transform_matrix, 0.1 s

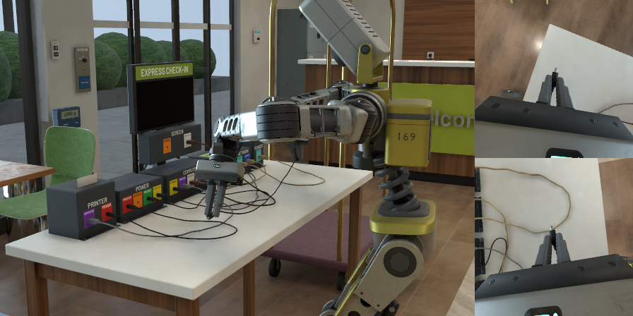R 317 -335 114, -4 -50 -86, -100 7 0, 11. L 359 382 113, 2 50 -87, 100 -6 -1, 11. Base. Camera -146 1686 523, 31 -93 -20, -95 -32 0
right matrix: -0.059 -0.997 -0.040 0.317 -0.863 0.071 -0.501 -0.335 0.502 0.005 -0.865 0.114; gripper: 0.011
left matrix: 0.056 0.998 0.024 0.359 0.867 -0.060 0.495 0.382 0.496 -0.007 -0.868 0.113; gripper: 0.011
base: 0.000 0.000 0.000

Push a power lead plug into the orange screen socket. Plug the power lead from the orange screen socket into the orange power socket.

right matrix: -0.060 -0.998 -0.035 0.314 -0.863 0.070 -0.500 -0.335 0.501 0.000 -0.865 0.115; gripper: 0.000
left matrix: 0.055 0.998 0.027 0.358 0.866 -0.061 0.497 0.381 0.497 -0.004 -0.868 0.115; gripper: 0.000
base: -0.002 0.000 -0.003
